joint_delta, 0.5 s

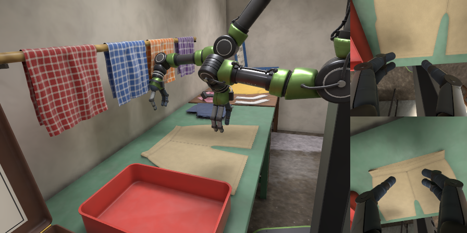R joints 25 32 56 40 -82 97, 641 -411 197, 0 0 -100, -59 -81 0, 55, tips 0 -36 146, 12 36 147, -12 36 147. L joints -35 2 98 40 -98 96, 365 -67 197, 0 0 -100, -59 -81 0, 55, tips 0 36 146, 12 -35 147, -12 -35 147. Torso joints 807. Base. Camera 506 711 521, 5 -94 -33, -100 -2 -10

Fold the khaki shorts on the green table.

R500501497500501499501t500499500i500500500m500500500 L499501499500500501501t500501500i500500500m500500500 B502520533
